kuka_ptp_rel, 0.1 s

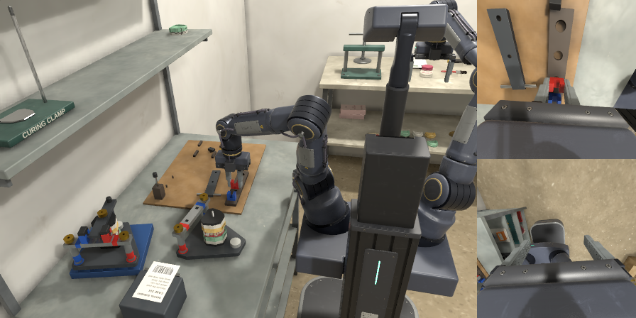R joints -24 19 7 55 -21 115 24, 418 -153 311, 0 0 -100, 0 -100 0, 110. L joints 32 -34 -39 120 -29 69 -62, 36 467 52, 0 0 -100, 2 -100 0, 27. Torso joints 355. Base. Camera -953 124 799, 81 26 -53, 27 -96 -7

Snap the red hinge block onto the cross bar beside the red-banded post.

L: PTP_REL {A1 0.19, A2 -0.27, A3 0.75, A4 -0.54, A5 0.18, A6 0.99, A7 0.11}
L: GRIP(16.1)
